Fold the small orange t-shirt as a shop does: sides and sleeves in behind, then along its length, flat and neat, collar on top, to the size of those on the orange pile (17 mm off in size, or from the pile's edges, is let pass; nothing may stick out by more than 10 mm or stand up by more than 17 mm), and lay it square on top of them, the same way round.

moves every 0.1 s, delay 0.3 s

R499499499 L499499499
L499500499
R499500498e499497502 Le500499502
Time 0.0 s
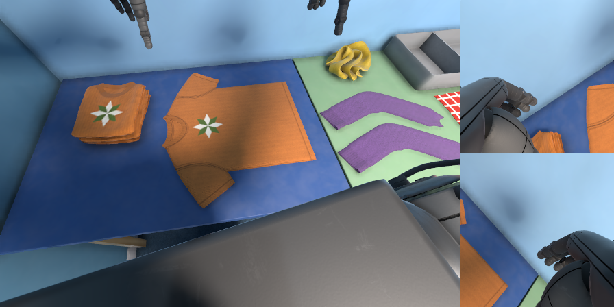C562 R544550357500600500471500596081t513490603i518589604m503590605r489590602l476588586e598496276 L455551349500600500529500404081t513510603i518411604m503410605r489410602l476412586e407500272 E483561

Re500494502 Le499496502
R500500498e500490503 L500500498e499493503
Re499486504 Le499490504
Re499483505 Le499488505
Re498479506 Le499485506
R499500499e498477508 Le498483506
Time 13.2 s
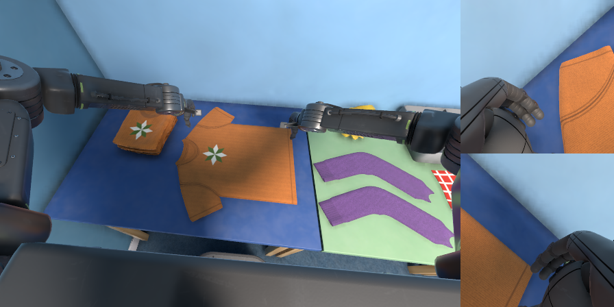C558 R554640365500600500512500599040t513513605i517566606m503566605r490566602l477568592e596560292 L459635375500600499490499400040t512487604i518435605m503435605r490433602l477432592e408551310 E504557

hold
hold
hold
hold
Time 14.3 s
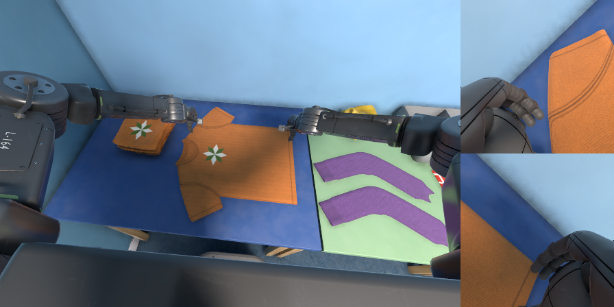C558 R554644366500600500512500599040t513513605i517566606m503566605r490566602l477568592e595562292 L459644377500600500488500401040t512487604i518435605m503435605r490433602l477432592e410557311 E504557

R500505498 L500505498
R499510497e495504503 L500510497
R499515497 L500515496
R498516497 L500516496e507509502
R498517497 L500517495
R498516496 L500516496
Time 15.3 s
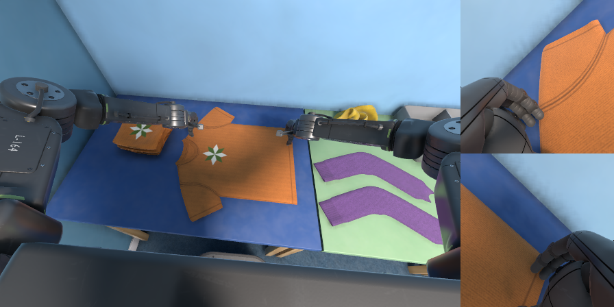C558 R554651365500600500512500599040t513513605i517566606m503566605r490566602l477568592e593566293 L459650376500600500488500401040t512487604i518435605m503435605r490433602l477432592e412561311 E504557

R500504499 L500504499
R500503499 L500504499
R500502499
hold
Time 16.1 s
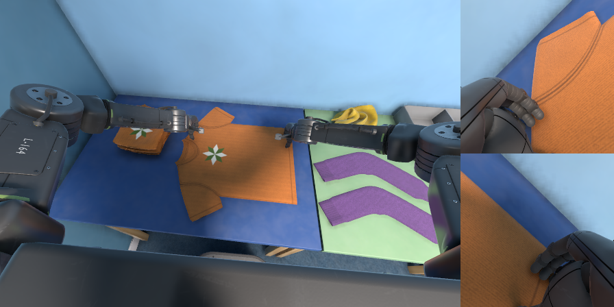C557 R554653365500600500512500599040t513513605i517565605m503566605r490566602l477568592e592568293 L459653376500600500488500401040t512487604i518435605m503435605r490433602l477432592e413563311 E504557

Rt500503500i500497500m500497500r500497500l500497500 Lt501497500i500502500m500502500r500503500l500503500
Rt500505500i500495500m500495500r500495500l500495500 Lt500495500i500505501m500504501r500505500l500505500
R500502499i500495500r500495500l500495500 Lr500505500l500505500
Rt500505500i500494500m500495500r500495500l500495500 L500502499t500495500i500505500m500505500r500505500l500505500
Rt500505500i500494500m500495500r500495500l500495500 Lt500495500i500507500m500506500r500505500l500505500
Ri500494500m500495500r500495500l500495500 Lt500495500i500508500m500506500r500505500l500505500
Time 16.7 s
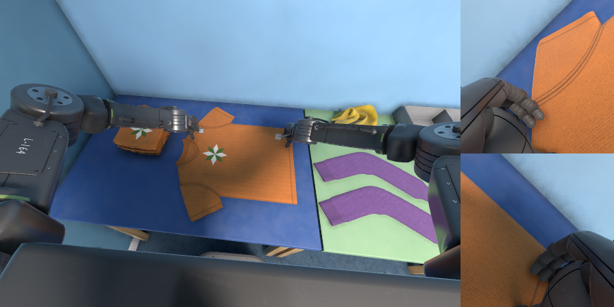C557 R553653365500600500512500599034t513516605i517562606m503562605r490562602l477564592e592568293 L459653376500600500488500401035t512484605i518437606m503437606r490438602l477436592e413563311 E504557

Rt500506500i500494500m500495500r500495500l500495500 Lt500494500m500505500r500505500l500505500
Rt500506500i500493500m500495500r500495500l500495500 Lt500494499i500508499m500506499r500505500l500505500
Rt500506500i500493500m500495500r500494500l500495500 Lt500493499i500509499m500506499r500505500l500505500
Rt500507499i500493499m500495500r500494500l500495500 Li500508499m500505500r500505500l500505500
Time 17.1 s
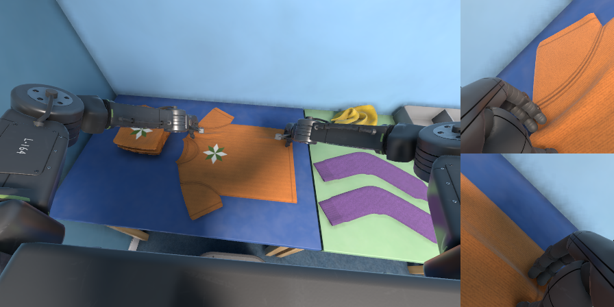C557 R553653365500600500512500599026t512519605i517556606m503557605r490556602l477558592e592568294 L459653376500600500488500401025t512481605i518443606m503444606r490444602l477442592e413563312 E504557

Rt500507499i500492499m500495500r500494500l500495500 Lt500495500i500507499m500504500r500505500l500505500
Rt500507499i500493499m500495500r500494500l500495500 Lt500496500i500506500m500504500r500505500l500505500
Ri500494500m500495500r500494500l500495500 Lt500495500i500505500m500505500r500506500l500505500
Rt500505500i500494500m500495500r500494500l500494500 Lt500494500i500505500m500505500r500506500l500505500
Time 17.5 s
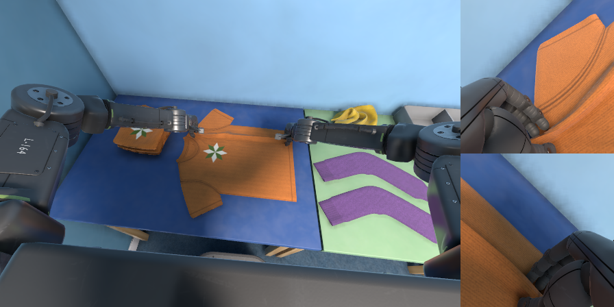C557 R553653365500600500512500599013t512524605i518549606m504550605r490549602l476551592e592568294 L459653376500600500488500401012t512476604i518451605m503450605r490450602l477449592e413563312 E504557

Rt500506500i500494499m500495500r500494500l501494500 Lt500494500i500507499m500505500r500506500l500505500
Rt500506500i500493498m500495500r500494499l501494500 Lt500493500i500507498m500505500r500506500l500505500
Rt500503499m500495500l501495500 Lt501497499m500505500r500505500l500505500
Rm500494499 Li499503499m500506499
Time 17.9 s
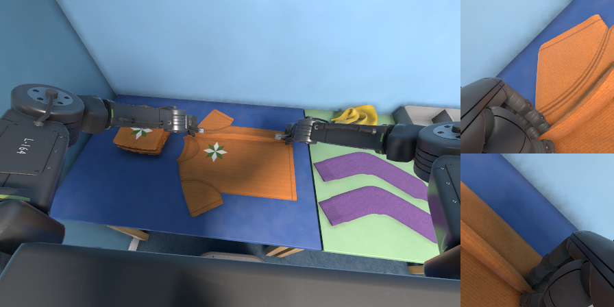C557 R553653365500600500512500599004t512527605i518543606m504545605r489542603l476545592e592568294 L459653376500600500488500401004t512473605i518456606m503455605r490457603l476455592e413563312 E504557

Rt501513496i499494497m500498498 Lt502480493i498510496m500505497
Rt503528489i498487494m500495496 Lt504465485i497516492m501508495
Rt505539479i497480489m501492494 Lt507456475i497522487m501510493
Rt506540476i497478488m501490494
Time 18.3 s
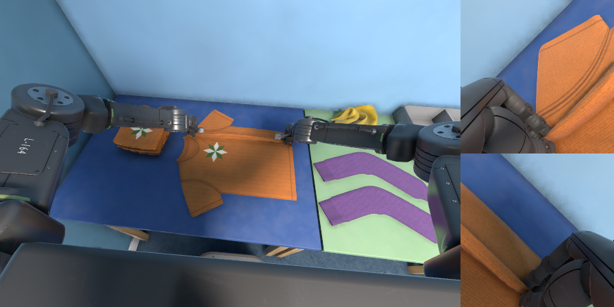C557 R553653365500600500512500599001t512527605i518541605m503540605r489538602l477540592e592568294 L459653376500600500488500401002t512474605i517459605m503459606r489462603l476460592e413563312 E504557

Rm502491495
Lm499513493
hold
Ri497477487
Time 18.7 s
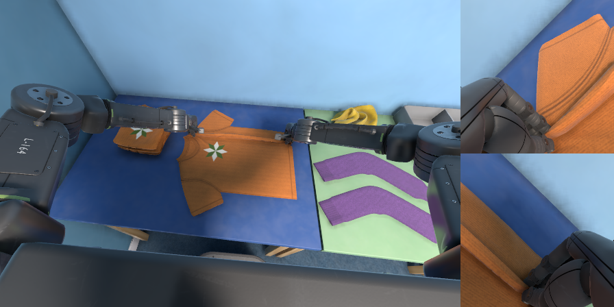C557 R553654365500600500512500599000t513532604i518542605m504541605r489538602l477540592e592568294 L459653376500600500488500401001t513470605i518458606m505456606r489462603l476460592e413563312 E504557

Rm502490495
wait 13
R501499499 L500499500
R501496499 L500496500
R501493499 L500493500
R500490498 L500490498
R500487495 L499487494
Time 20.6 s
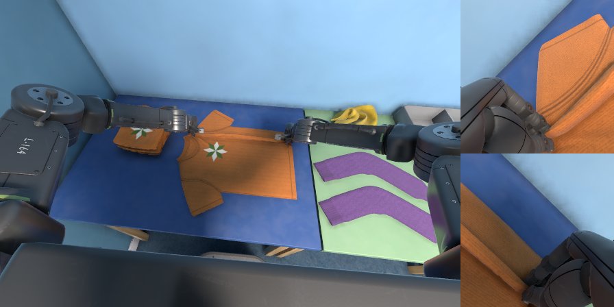C557 R553653365500600500512500599000t513532604i518542605m503541605r489538602l477540592e592568294 L459653376500600500488500401001t512470605i518458606m505456606r489462603l476460592e413563312 E504557

R499486491 L498486491
R499485488 L498485489
R499485487 L498485488
R499485487e508489497 L498485487
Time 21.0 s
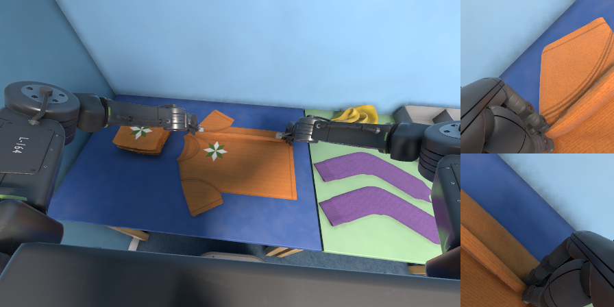C558 R553651364500600500512500599000t513532604i518542606m503541605r489538602l477540592e594566292 L459651375500600500488500401001t513470605i518458606m505456606r489462603l476460592e411561310 E504557

R499485487 L498484487e491488497
R499484487 L498484487
R499484487 L498484486
R499484487 L498485486
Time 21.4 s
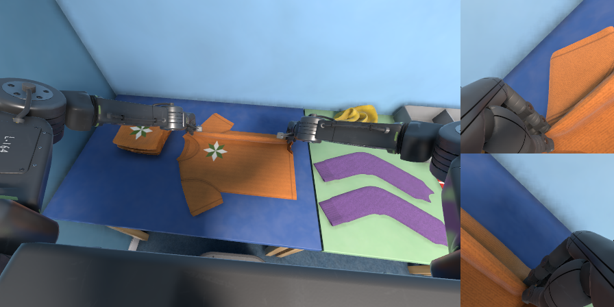C558 R553646361500600500512500599000t513532604i518542606m503541605r489538602l477540592e597563291 L458646372500600500488500401001t513470605i518458606m505456606r489462603l476460592e407558309 E504557

R499485487 L498485486
R498485487 L498485487
R499486488 L498485488
R499489491 L499489490
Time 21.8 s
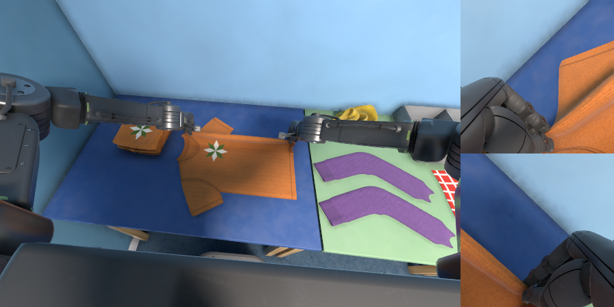C558 R553642357500600500512500599000t513532604i518542606m503541605r489538602l477540592e600560289 L458641368500600500488500401001t513470605i518458606m505456606r489462603l476460592e404554308 E504557

R500493494
hold
hold
hold
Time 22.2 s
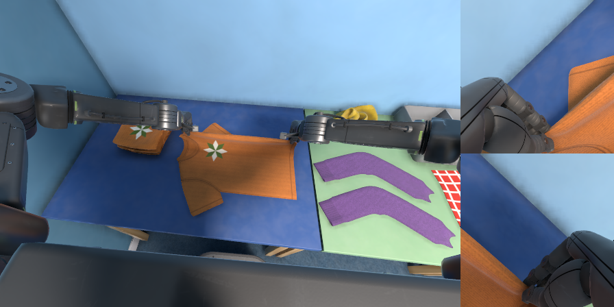C557 R552638354500600500512500599000t513532604i518542606m503541605r489538602l477540592e602558287 L457637365500600500488500401001t513470605i518458606m505456606r489462603l476460592e401552306 E504557

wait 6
R499497496 L499497497
R499494494 L499494494
R499490491 L498490491
R499488489 L499488488
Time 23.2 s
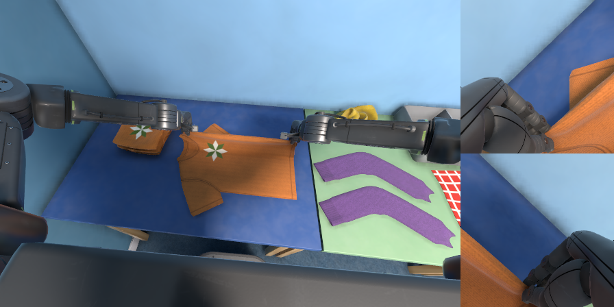C558 R553637353500600500512500599000t513532604i518542606m503541605r489538602l477540592e602558287 L457637364500600500488500401001t513470605i518458606m505456606r489462603l476460592e401552306 E504557

R499486487 L498486487
R499485485 L498485486
R499484484 L498484485
R499483484e504496495 L498483484e491489493
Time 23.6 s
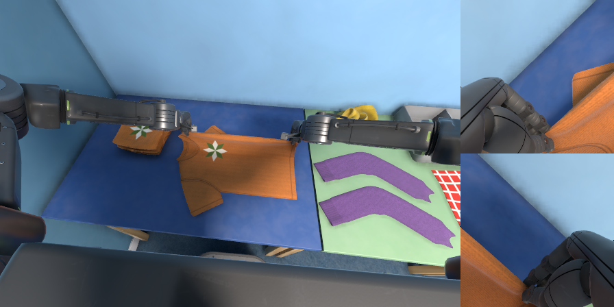C558 R552635351500600500512500599000t513532604i518542606m503541605r489538602l477540592e604557285 L457635362500600500488500401001t513470605i518458606m505456606r489462603l476460592e398551304 E504557

R499482483e507490493 L498482483e491487492
R498481482 L498481482
R498481481 L498481481
R498481481 L498481481
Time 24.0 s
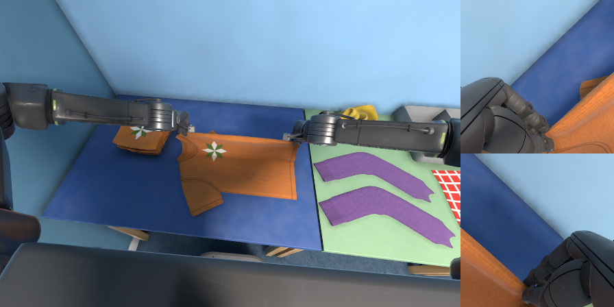C558 R552630347500600500512500599000t513532604i518542606m503541605r489538602l477540592e607555283 L456630358500600500488500401001t513470605i518458606m505456606r489462603l476460592e395548302 E504557

R498481481 L498481482
R498481481 L498481482
R498481481 L498481482
R498481482 L498481481
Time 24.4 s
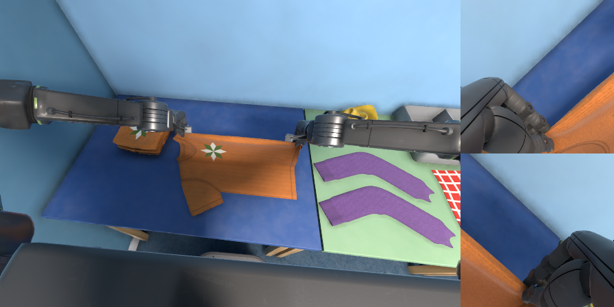C557 R551624342500600500512500599000t513532604i518542606m503541605r489538602l477540592e609552280 L456624352500600500488500401001t513470605i518458606m505456606r489462603l476460592e392545299 E504557

R499481482 L498481482
R499482483 L498481482
R499482484 L498483483
R498484484 L498483484
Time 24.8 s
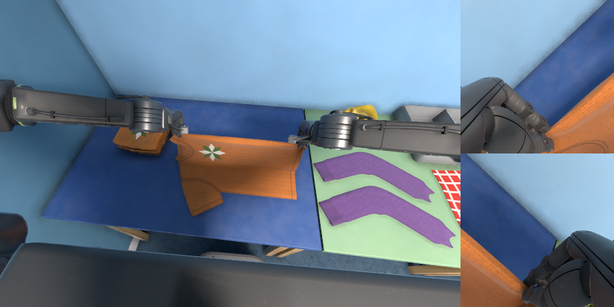C557 R551619336500600500512500599000t513532604i518542606m503541605r489538602l477540592e611550277 L455618347500600500488500401001t513470605i518458606m505456606r489462603l476460592e388542296 E504557

R499485485 L498485485
R499486486 L498486486e494492492
R499487488e502492496 L499487488
R499489489 L499489489
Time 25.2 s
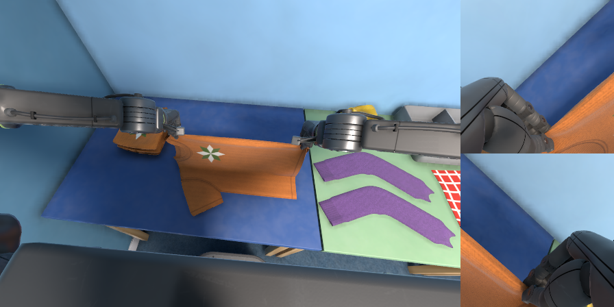C557 R550613332500600500512500599000t513532604i518542606m503541605r489538602l477540592e613548275 L455613342500600500488500401001t513470605i518458606m505456606r489462603l476460592e386541292 E504557

R499492492
hold
hold
hold
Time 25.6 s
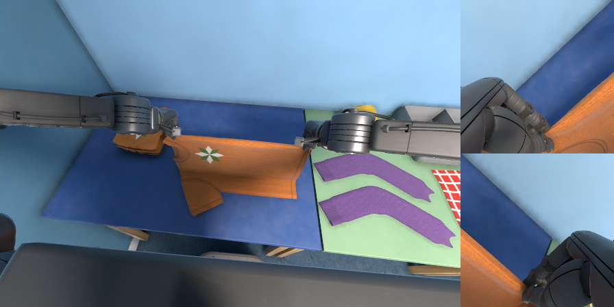C557 R550610328500600500512500599000t513532604i518542606m503541605r489538602l477540592e614546273 L454610339500600500488500401001t513470605i518458606m505456606r489462603l476460592e384539291 E504557

L500499499
hold
hold
hold
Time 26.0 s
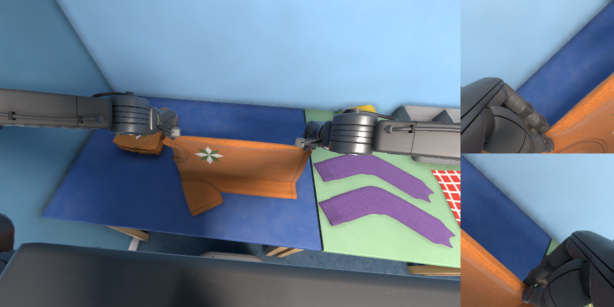C557 R550609327500600500512500599000t513532604i518542606m503541605r489538602l477540592e614546273 L454609338500600500488500401001t513470605i518458606m505456606r489462603l476460592e384539290 E504557

hold
hold
hold
hold
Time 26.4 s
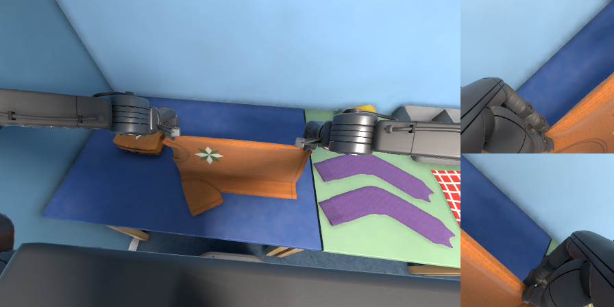C557 R550609327500600500512500599000t513532604i518542606m503541605r489538602l477540592e614546273 L454609338500600500488500401001t513470605i518458606m505456606r489462603l476460592e384539290 E504557

R500502500 L500502500
R500505501 L500505500
R501508502 L500508501
R501510502 L500509502
R501510503 L500510503
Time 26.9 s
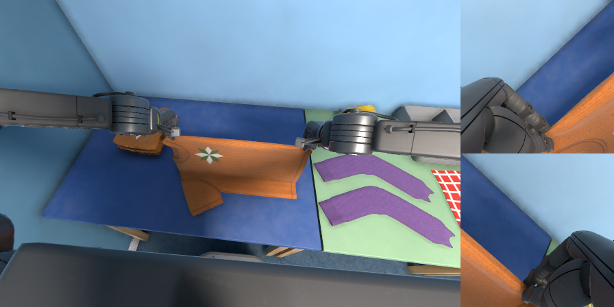C557 R550610328500600500512500599000t513532604i518542606m503541605r489538602l477540592e614546273 L454609338500600500488500401001t513470605i518458606m505456606r489462603l476460592e384539291 E504557

R501510503 L500510504
R500510504 L500510505
R501510505 L500509506
R501509507 L501509507
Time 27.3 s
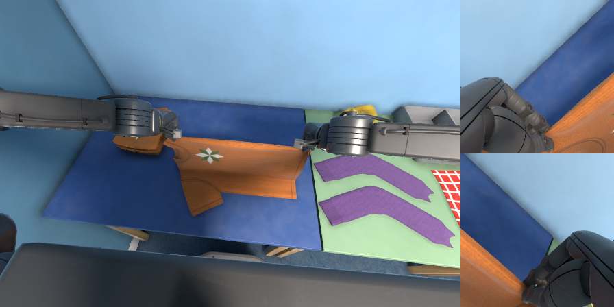C557 R550613329500600500512500599000t513532604i518542606m503541605r489538602l477540592e614548274 L454612339500600500488500401001t513470605i518458606m505456606r489462603l476460592e385540292 E504557

R501508509499499500500 L501508508499500500500
R501508510 L502508510
R501507511498500500500 L501508511498500500500
R502507513498500500500 L501507512498500500500
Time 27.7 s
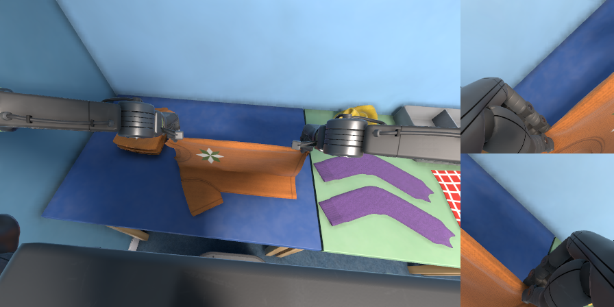C557 R550616330500600500512500599000t513532604i518542606m503541605r489538602l477540592e613549275 L454615342500600500488500401001t513470605i518458606m505456606r489462603l476460592e386542294 E504557

R502507513497500500500 L501507513497500500500
R501508513 L501508513497500500500
R502509513497500501500 L501509513497500500500
R502509513497500501500 L502510512497500500500
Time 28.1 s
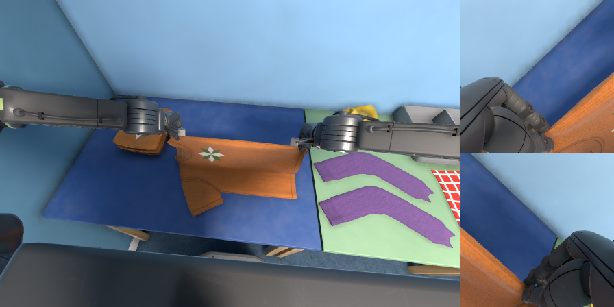C557 R551618334500600498512502599000t513532604i518542606m503541605r489538602l477540592e611550277 L455618345500600498488498401001t513470605i518458606m505456606r489462603l476460592e389542296 E504557

R501510512497500501500e491500511 L501510512497500500500
R501511512497500500500 L502510512497500500500
R501511511497500500500 L501511512497500501500
R502511512496500500500 L501511512496500501500
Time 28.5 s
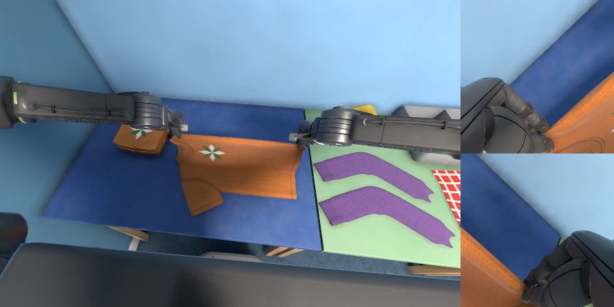C557 R551621338499600494511506599000t513532604i518542606m503541605r489538602l477540592e610550280 L455621349500600494488494401001t513470605i518458606m505456606r489462603l476460592e391543298 E504557

R502512511496500501500 L501512512496500501500
R502512512496500501500 L501512512496500500500
R501513511496500501500 L501512512496500500500e509510508
R501513512496500500500 L501512512496500500500
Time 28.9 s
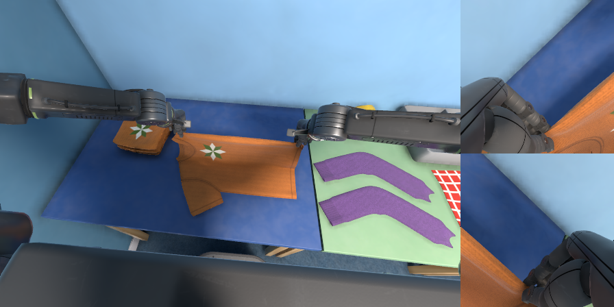C557 R551625342499600490511510599000t513532604i518542606m503541605r489538602l477540592e607551283 L456624353499600490488490401001t513470605i518458606m505456606r489462603l476460592e395544301 E504557

R501513512495500500500 L501513511495500501500
R501512512495500500500 L502513511495500501500
R502513511495500500500 L502513511495500501500
R502513511495500501500 L502513512496500500500
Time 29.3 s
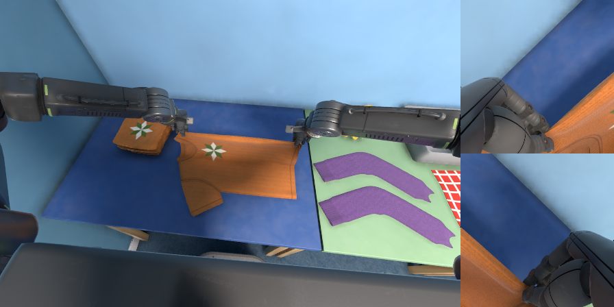C558 R552629346498599486511515598000t513532604i518542606m503541605r489538602l477540592e604552286 L456629357499599486488485402001t513470605i518458606m505456606r489462603l476460592e398547304 E504557

R502513511496500501500 L501513512496500500500
R501512512496500501500 L501513512496500500500
R501512512496500500500 L501512511495500501500
R501513512495500500500 L501513511495500501500
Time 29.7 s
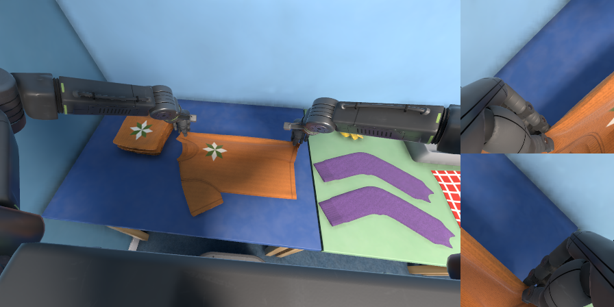C558 R552633349498598480511520597000t513532604i518542606m503541605r489538602l477540592e601554288 L457633360498598480489480403001t513470605i518458606m505456606r489462603l476460592e402549307 E504557

R502513511495500500500 L501512511495500501500
R501512511496500501500 L501512511496500500500
R501511511496500501500 L501512511496500500500
R501511511497500501500 L501511511497500500500
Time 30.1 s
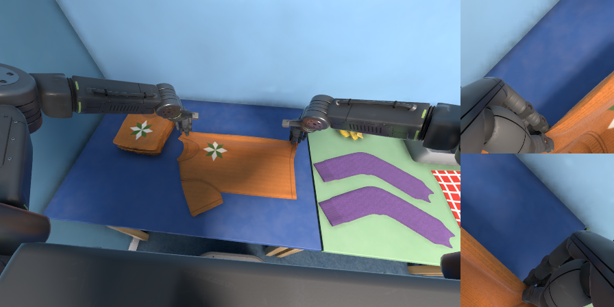C558 R553637353497597475511525596000t513533604i518542606m503541605r489538602l477540592e598556291 L457637364497597475489475404001t513470605i518458606m505456606r489462603l476460592e406551309 E504557

R502511511497500500500 L501511511497500501500
R501511511497500500500 L501511511497500501500
R501511511496500500500 L501510511497500501500
R501510511 L502510511497500500500
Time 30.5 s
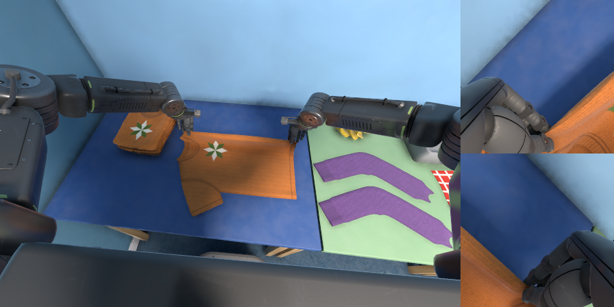C558 R553641356496595471511530595000t513533604i518542606m503541605r489538602l477540592e594559294 L457641367497595470489470405001t513470605i518458606m505456606r489462603l476460592e410555311 E504557

R502510510497500500500 L501510510497500500500
R501509510497500500500 L501510510497500500500
R501509509497500500500 L501509510497500500500
R501508510497500500500 L501509510497500501500
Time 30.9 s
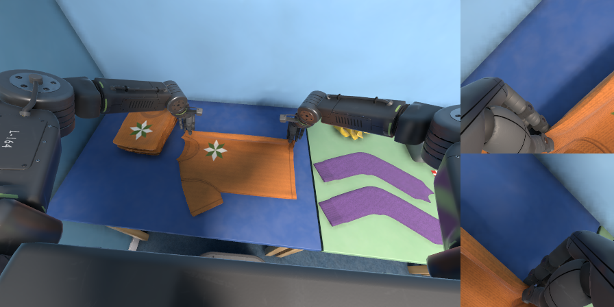C558 R553645360496594467511533594000t513533604i518542606m503541605r489538602l477540592e590561296 L458644371496594467489467406001t513470605i518458606m505456606r489462603l476460592e415558313 E504557

R501509509 L501509509
R501508509498500500500 L501508509498500501500
R502508509498500500500 L501508508498500500500
R501507508498500500500 L501507508498500500500
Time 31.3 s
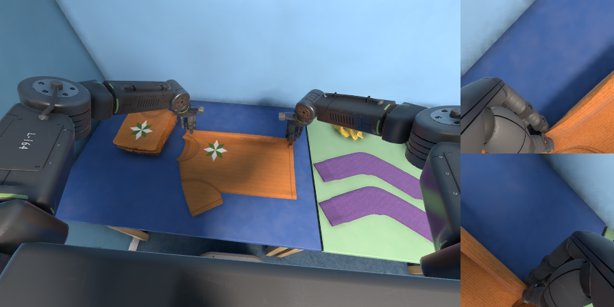C558 R554648363496593464510537592000t513533604i518542606m503541605r489538602l477540592e586564298 L458648374496593464489463408001t513470605i518458606m505456606r489462603l476460592e420562314 E504557

R501507507498500500500 L501507507498500500500
R501506507498500500500 L501506507
R501506506 L501505506499500500500
hold
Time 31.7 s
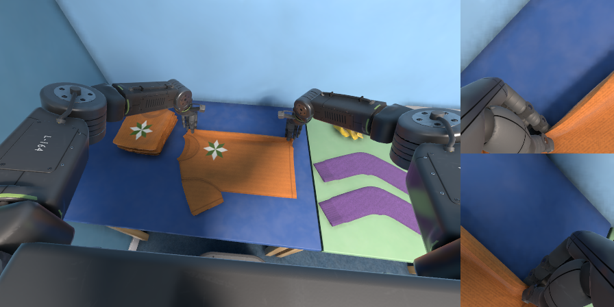C558 R554650366496592461510539592000t513533604i518542606m503541605r489538602l477540592e581567300 L459650377496592461489461409001t513470605i518458606m505456606r489462603l476460592e425566314 E504557

L500501501
hold
R500499499500500500500 L500500498
hold
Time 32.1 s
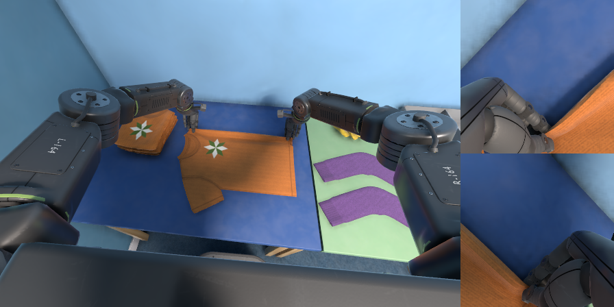C558 R554652368496591460510541591000t513533604i518542606m503541605r489538602l477540592e578569301 L459652379496592460489460409001t513470605i518458606m505456606r489462603l476460592e429568314 E504557

hold
hold
hold
hold
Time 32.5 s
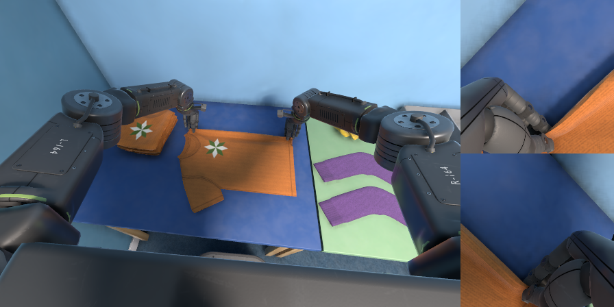C558 R554652368496591460510541591000t513533604i518542606m503541605r489538602l477540592e578569301 L459652379496592460489460409001t513470605i518458606m505456606r489462603l476460592e429569315 E504557

hold
L499499498
L499499498499500500500
hold
hold
L500499498
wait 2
Rt505534480i497480489m501492495r500502501l499502500 Lt505463479i497520489m499511493r500498500l500499500
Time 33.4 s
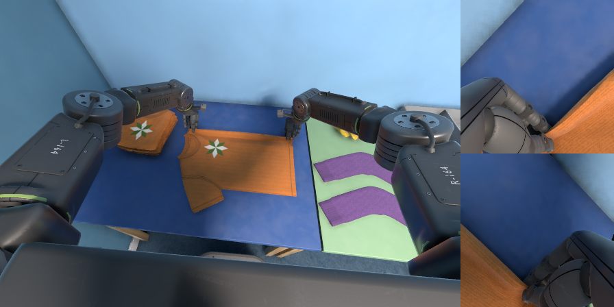C558 R554652368496591460510541591000t513533604i518542606m503541605r489538602l477540592e578569301 L459652379496591459489459409001t513470605i518458606m505456606r489462603l476460592e429569315 E504557

R500499499t502517492i499495497m501502498r499510501l497511501 L500498498t502480491i499506496m499501497r500494500l498493501
Rt500495500i499510500m500514501r498518501l498519501 Lt501502499i499490500m500489500r499486500l499484501
Rt500487501i499515501m501515501r499517500l500518500 Lt500511500i499485500m502485500r500479501l501481500
Rt500483501i499515499m501515500r501511500l501510499 Lt500514500i499485499m502487499r500485500l501489499
Rt500488501i500509499m501507500r502506499l502505499 Li500490500m501493500l501494499
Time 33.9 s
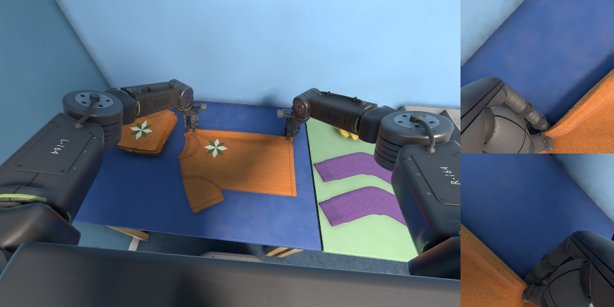C558 R554652369496591460510541591000t513534603i518546606m503546605r488547603l475549593e578569301 L459652379496591459489459409002t513468604i518454606m502453605r489456602l475453593e429569315 E504557

Rt500496500i500503499 Lt500504500i500497500m500498500
Ll501498500
R500498499t500501500i500499500m500499500 L500499499
Li500501500
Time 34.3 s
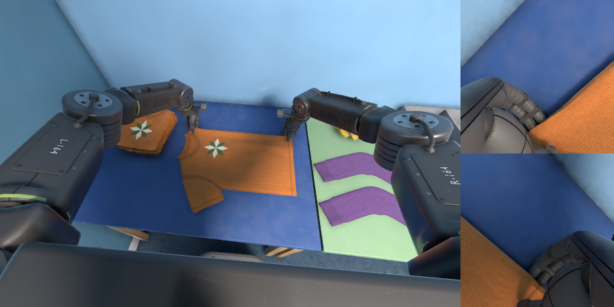C558 R554652369496591460510541591028t513519605i517559605m504559605r490559602l477561592e578569301 L459652379496591459489459409028t513481604i518440605m504441605r489441602l476440592e429569315 E504557

L500498499t500499500
R500498499
hold
R500498499 L500498499
R500498499 L500498499
L500498499
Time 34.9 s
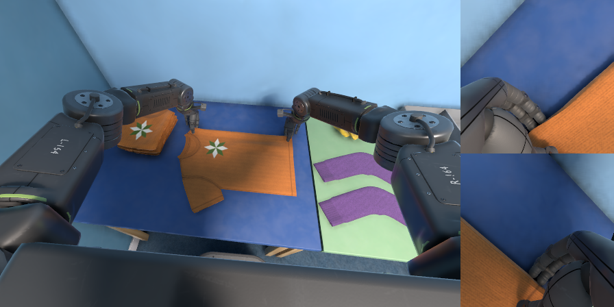C558 R555652369496591460510541591026t513520605i517558605m504559605r490559602l477561592e578569301 L459652379496591459489459409026t513480604i518441605m503441605r489441602l477439592e429569315 E504557

R500497500 L500496500501500500500
R500494502501500500500 L500494501
R500492503502500500500 L500492503502500500500
R500490504 L500491504503500500500
R500490504503500500500 L501490504
R501490505e497494504 L501490504503500500500
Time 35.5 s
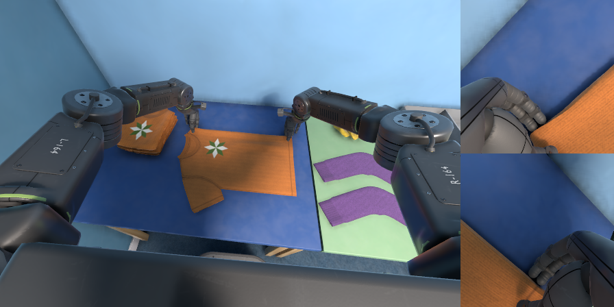C558 R555651369496591460510540591026t513520605i517558605m504559605r490559602l477561592e578569301 L459651380496591460489460409026t513480604i518441605m503441605r489441602l477439592e429568315 E504557

R501489503504500500500 L500488503504500500500e497491502
R500486501505500499500 L500485501505500500500e492487502
R500483498507500499500 L499482498507500499500e485480501
R500481496508500499500 L500481496507500499500e482481498
